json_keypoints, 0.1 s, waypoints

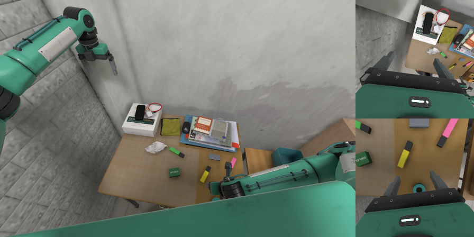R 304 -233 99, 36 -3 -93, -11 -99 -1, 82. L 773 247 474, 1 1 -100, -20 -98 -1, 110. Base. Head -8 50. Camera 132 -12 859, 63 -9 -77, -15 -99 0
{"right": {"points": [260.8, -229.1, 211.4, 309.5, -182.3, 99.8, 297.9, -284.0, 99.0]}, "left": {"points": [772.1, 245.4, 593.7, 759.6, 183.0, 473.0, 786.0, 310.3, 474.4]}, "base": [0.0, 0.0, 0.000], "head": [-0.146, 0.880]}

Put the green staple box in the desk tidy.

{"right": {"points": [282.4, -176.4, 207.7, 332.3, -129.4, 96.7, 321.3, -231.1, 95.8]}, "left": {"points": [771.2, 245.7, 593.7, 759.9, 183.1, 473.0, 784.8, 310.7, 474.5]}, "base": [0.4, 0.0, 0.000], "head": [-0.150, 0.880]}
